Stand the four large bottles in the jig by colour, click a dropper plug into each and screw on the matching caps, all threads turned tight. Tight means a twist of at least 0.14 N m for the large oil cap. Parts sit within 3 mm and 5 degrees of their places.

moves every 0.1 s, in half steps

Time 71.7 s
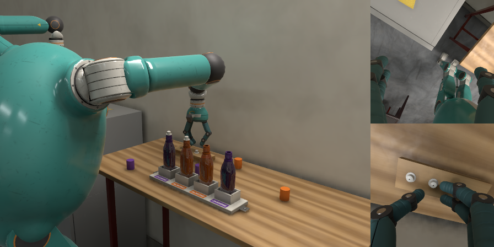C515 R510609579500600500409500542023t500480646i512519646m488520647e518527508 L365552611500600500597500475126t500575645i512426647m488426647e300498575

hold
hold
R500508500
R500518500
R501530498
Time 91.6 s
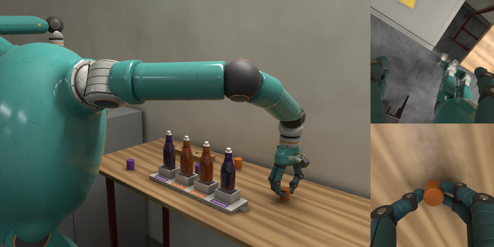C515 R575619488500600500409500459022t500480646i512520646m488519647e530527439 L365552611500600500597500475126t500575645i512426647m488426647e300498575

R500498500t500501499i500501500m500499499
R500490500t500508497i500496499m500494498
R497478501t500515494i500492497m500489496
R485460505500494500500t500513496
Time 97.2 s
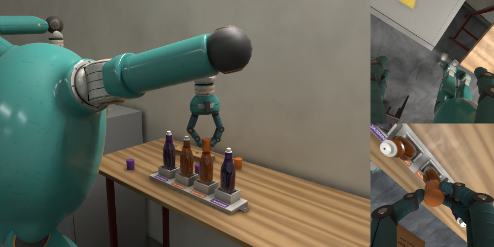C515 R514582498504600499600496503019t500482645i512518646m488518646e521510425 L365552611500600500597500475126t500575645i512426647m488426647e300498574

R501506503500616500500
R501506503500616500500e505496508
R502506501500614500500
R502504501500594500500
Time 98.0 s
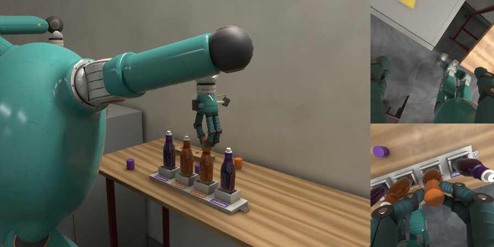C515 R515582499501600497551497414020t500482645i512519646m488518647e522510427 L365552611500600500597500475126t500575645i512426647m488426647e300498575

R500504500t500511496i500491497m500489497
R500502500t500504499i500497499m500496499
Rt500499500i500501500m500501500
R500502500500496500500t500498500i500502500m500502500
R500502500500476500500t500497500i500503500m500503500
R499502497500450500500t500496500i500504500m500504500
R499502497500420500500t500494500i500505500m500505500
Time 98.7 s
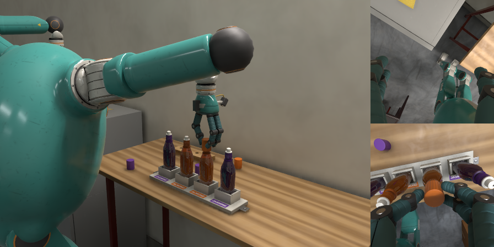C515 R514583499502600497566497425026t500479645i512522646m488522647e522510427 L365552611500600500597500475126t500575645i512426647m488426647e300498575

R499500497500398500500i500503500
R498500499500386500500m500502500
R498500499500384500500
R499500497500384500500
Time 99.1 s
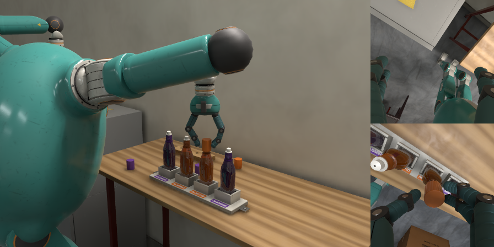C515 R514583498503600499600497495034t500474645i512525646m488525647e522510426 L365552611500600500597500475126t500575645i512426647m488426647e300498574

R502500497500384500500
R502500497500384500500e492492490
R501500498500384500500
R503500499500384500500
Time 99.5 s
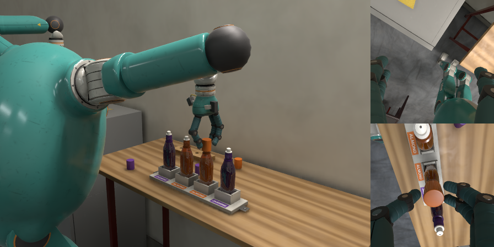C515 R514582498503600502569496572034t500474645i512525646m488525647e520509423 L365552611500600500597500475126t500575645i512426647m488426647e300498575

R502502497500384500500
R503500499500384500500
R503500499500384500500
R502500501500382500500
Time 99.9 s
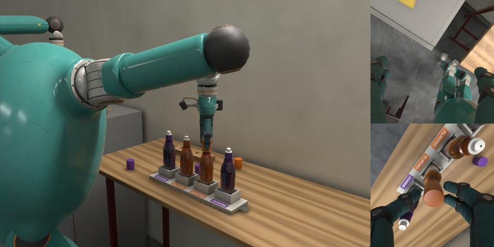C515 R515583498500600504491496600034t500474645i512525646m488525647e519509422 L365552611500600500597500475126t500575645i512426647m488426647e300498575

R502500501500382500500
R503500502500384500500
R503500502500384500500
R501500503500384500500
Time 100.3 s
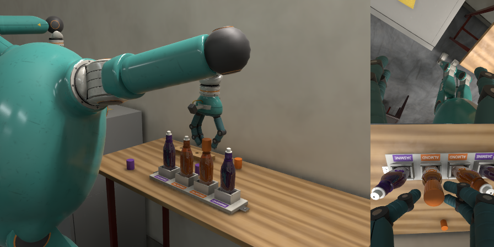C515 R515583498497600503419496558034t500474645i512525646m488525647e520510423 L365552611500600500597500475126t500575645i512426647m488426647e300498575

R501500503500384500500e504496512
R501500503501384498500
R501500503501384498500
R499502502498384499500
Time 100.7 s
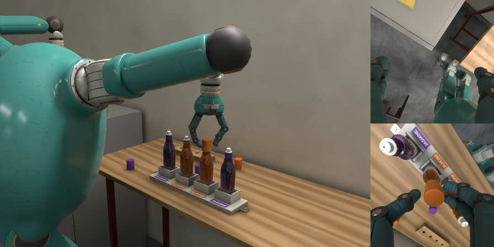C515 R515583498496600500403496477034t500474645i512525646m488525647e521510425 L365552611500600500597500475126t500575645i512426647m488426647e300498575

R498500503500384500500
R499500502500384500500
R497500501500388500500t500504500i500497500m500495500
R497500501500406500500t500505500i500496500
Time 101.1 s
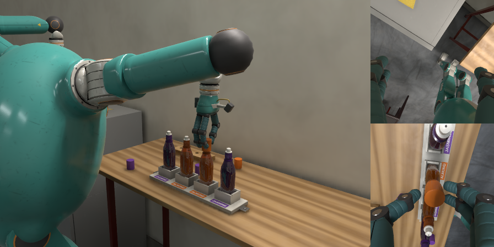C515 R515583499498600497453496412033t500474645i512525646m488524647e522511427 L365552611500600500597500475126t500575645i512426647m488426647e300498575

R497500501500430500500i500496500m500494500
R500500500500462500500t500505500i500496500m500494500
Rt500505500i500496500m500494500
Rt500502500i500496500m500498500
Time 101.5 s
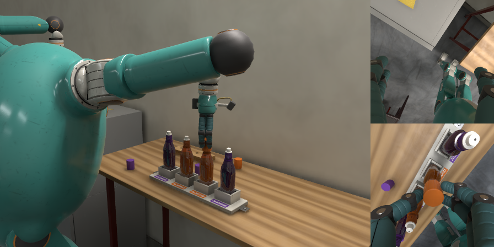C515 R515583499499600497484496401023t500480646i512520646m488518647e523511427 L365552611500600500597500475126t500575645i512426647m488426647e300498575

R500500500500504500500t500503499i500498500m500497499e498490503
R500500500500524500500t500510496i500494498m500492497e497490501
R502500501500550500500t500516493i500489496m500487495
R503502499500578500500t500517493i500488496m500486495
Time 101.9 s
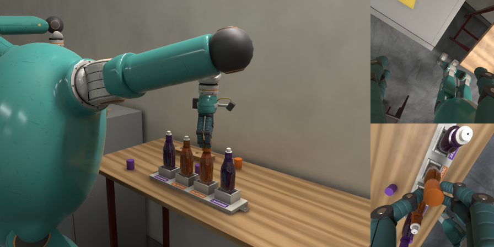C515 R515583499498600497467496406020t500481645i512519646m488517647e522510427 L365552611500600500597500475126t500575645i512426647m488426647e300498575

R503500499500598500500t500517493i500487495
R501500498500608500500t500514495i500489496m500489496
R501500498500612500500
R501500498500612500500t500511496i500491497m500491497
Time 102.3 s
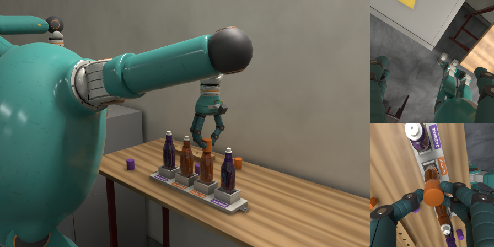C515 R515583499496600499411496455020t500481645i512519646m488517646e522510425 L365552611500600500597500475126t500575645i512426647m488426647e300498575

R500500496500612500500
R500500496500612500500
R499500497500612500500
R498502499500610500500
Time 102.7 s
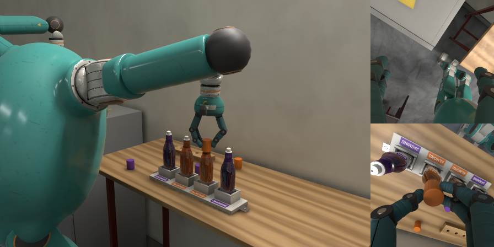C515 R515583498497600502407496535020t500481645i512519646m488517646e520510423 L365552611500600500597500475126t500575645i512426647m488426647e300498575

R498502499500610500500
R498500499500612500500
R498500499500612500500
R498502499500612500500
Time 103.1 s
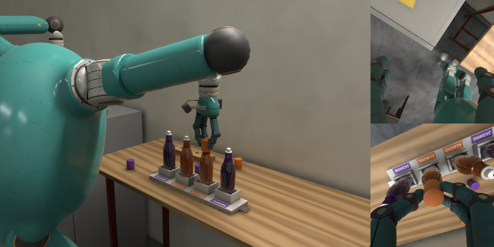C515 R515583498500600504462496592020t500481645i512519646m488517646e520510422 L365552611500600500597500475126t500575645i512426647m488426647e300498575

R498502499500612500500e499492502
R496500500500612500500
R496500502500612500500t500513495i500490496m500490496
R499502502500612500500t500511496i500491497m500491497
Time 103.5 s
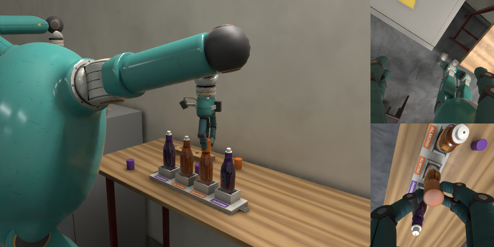C515 R515583498502600503542497591020t500481645i512519646m488517646e520509423 L365552611500600500597500475126t500575645i512426647m488426647e300498575

R499502502502612501500
R497502501502612501500
R499502502500612500500t500513495i500490497m500490496
R501502503500610500500t500514495i500489497m500489496
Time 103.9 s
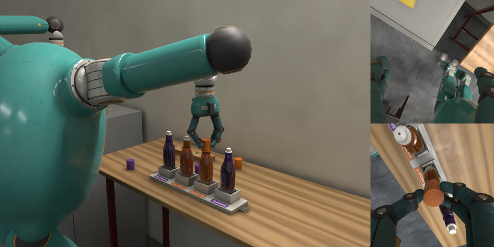C515 R514583498503600500595497531020t500481645i512519646m488516646e521510425 L365552611500600500597500475126t500575645i512426647m488426647e300498575

R500502504500610500500t500512496i500491497m500490497
R501502503500612500500t500514495i500489497m500489497e504496512
R501502503500610500500t500516494i500488496m500488496
R501502503500600500500m500487495
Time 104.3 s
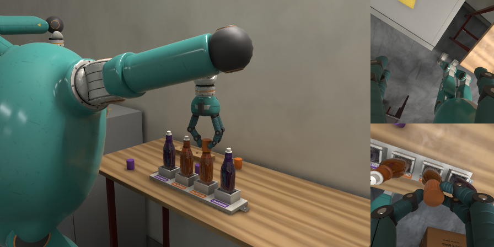C515 R514583498503600498588496453019t500481645i512519646m488517647e522510427 L365552611500600500597500475126t500575645i512426647m488426647e300498575

R502502501500584500500i500487495
R502502501500564500500
R502502501500546500500
R502502501500526500500
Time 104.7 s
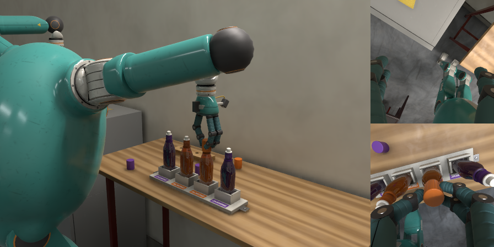C515 R514583499501600496555496416019t500482645i512519646m488516646e523510428 L365552611500600500597500475126t500575645i512426647m488426647e300498575

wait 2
R500500500t500512496i500490497m500490497
Rt500504499i500497499m500497499
R500500500t500499500i500501500m500501500
R500500500500496500500t500498500i500502500m500502500
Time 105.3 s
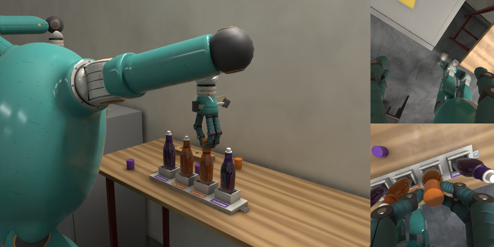C515 R515583499501600496551496414021t500480645i512520646m488517647e523510428 L365552611500600500597500475126t500575645i512426647m488426647e300498575

R500500500500478500500t500497500i500503500m500503500
R500500500500456500500t500496500i500504500m500504500
R499500497500430500500t500495500i500505500m500507500
R499500497500410500500i500503500
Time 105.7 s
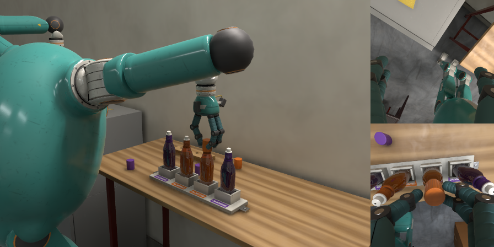C515 R514583499502600497575496434030t500476645i512524646m488522647e522510427 L365552611500600500597500475126t500575645i512426647m488426647e300498575

R498500499500402500500i500501500
R498500499500400500500m500501500
R499500497500400500500
R501500498500400500500e493490489
